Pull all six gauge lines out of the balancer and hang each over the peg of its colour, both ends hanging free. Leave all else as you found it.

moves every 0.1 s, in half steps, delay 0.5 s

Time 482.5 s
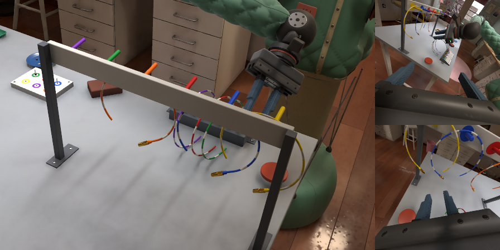C539 R542631426462558428412453509030e462587541 L627619418409536522516482597110e748682467

R466524579504466482500e461552628
R469534571503466480500e472552618
R476544562505466479500
R485556551506466481500
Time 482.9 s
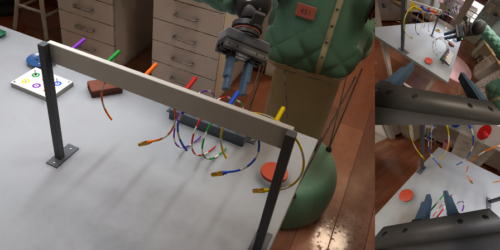C539 R533630445485564424407464488030e445592569 L627619418409537522516482597110e748682467

R493564539504466482500
R502568523504466482500
R511566511504468482500
R518562502504472483500e498534484
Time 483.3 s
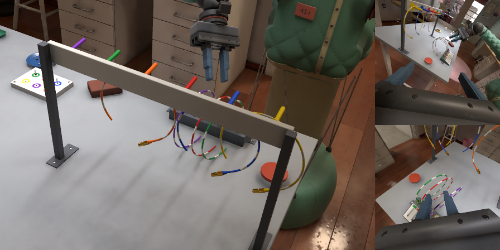C539 R526635462512566426409477465030e436602597 L627619418409537522516482597110e748682467

R519554495503478486500e500526472 L503498501
R522540490501486491500
R520530486500492496500
R517514487 L501494502
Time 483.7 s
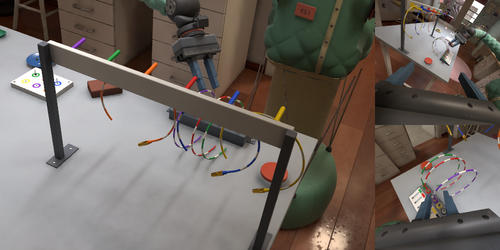C539 R524648470538565434418490443030e434611611 L627619418409537522516482597110e748682467

R508508493
hold
R503500501
hold
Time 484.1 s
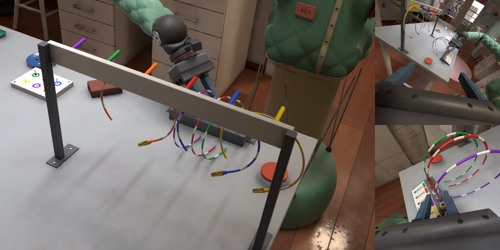C539 R527660469555562443428500430030e434617608 L627619418410537522516482597110e748682467

hold
R501496502500500500470
hold
hold
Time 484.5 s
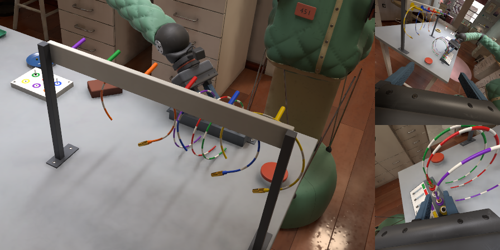C539 R530663467556562444429500429030e434618605 L627619418409537522516482597110e748682467

hold
hold
R501498504
hold
R501496504
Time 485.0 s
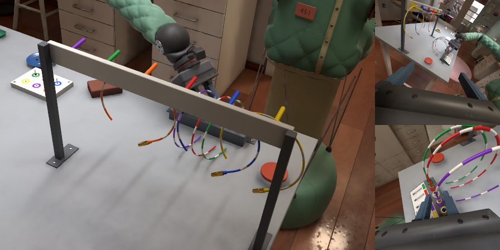C539 R530663466556562444429500429029e434618605 L627619418409537522516482597110e748682467

R501492504
R501482504
R501470504
R493460503499506503500
R483458500498512507500
R469458497498520511500
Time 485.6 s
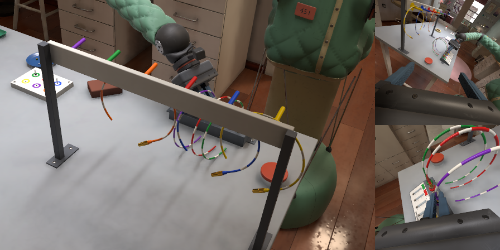C539 R530663466556562444429500429007e434618605 L627619418409537522516482597110e748682467

R457462493497526516500e502466506
R446464488496532518500
R441466486496532518500
R438468483494534519500
